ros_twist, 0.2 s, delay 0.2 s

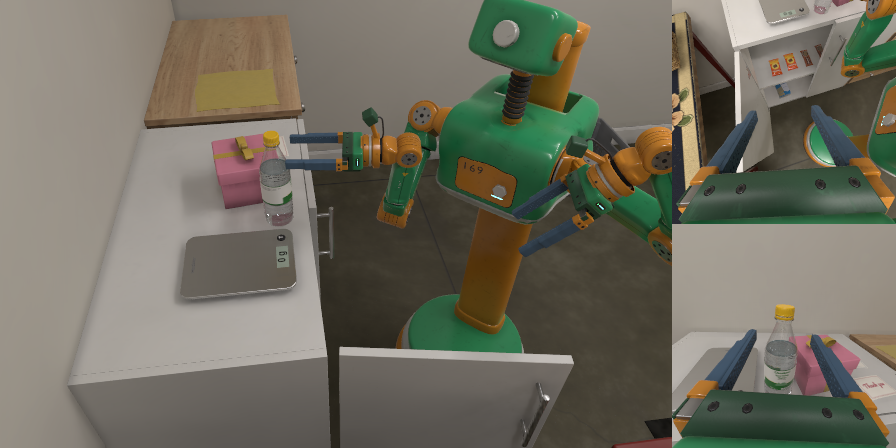R 393 -304 977, 59 -81 -2, -81 -59 -1, 80. L 328 152 969, 32 -57 -76, -86 -52 3, 80. Camera 1037 312 1568, -59 -47 -66, -61 79 -1

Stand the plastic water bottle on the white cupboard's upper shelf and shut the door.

right_twist: {linear: {x: 0.048, y: -0.069, z: -0.079}, angular: {x: 0.07, y: 0.01, z: -0.01}}
right_gripper: {position: 0.080}
left_twist: {linear: {x: 0.000, y: 0.000, z: 0.000}, angular: {x: 0.00, y: 0.00, z: 0.00}}
left_gripper: {position: 0.080}
